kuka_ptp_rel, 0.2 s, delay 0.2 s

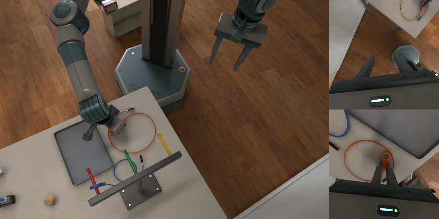R joints 76 -8 -82 37 -93 92 63, 683 84 15, -25 9 -97, -34 -94 0, 15. L joints -18 126 23 122 120 -73 41, 451 389 297, 0 0 -100, 0 -100 0, 71. Torso joints 685. Camera 969 312 889, -43 -8 -90, -32 94 7

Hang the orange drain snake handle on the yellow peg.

R: PTP_REL {A1 0.19, A2 0.59, A3 0.10, A4 1.44, A5 0.12, A6 0.30, A7 0.86}
R: GRIP(0.0)
L: GRIP(52.0)
